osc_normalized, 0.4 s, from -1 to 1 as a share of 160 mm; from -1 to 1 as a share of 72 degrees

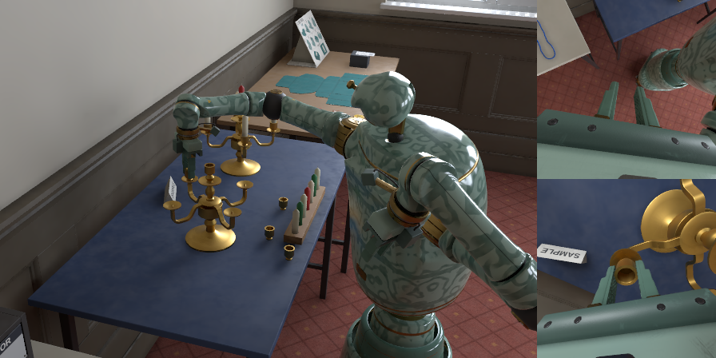R 541 -473 178, 1 1 -100, -22 98 0, 30. L 335 352 383, 14 -41 -90, -94 -34 1, 26. Base. Camera 813 1160 985, -28 -85 -45, -96 29 3

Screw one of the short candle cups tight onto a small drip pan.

[0.000, 0.000, 0.000, -0.001, 0.004, -0.196, 1.00, 0.000, 0.000, 0.000, 0.000, 0.000, 0.000, 0.53, 0.000, 0.000, 0.000]
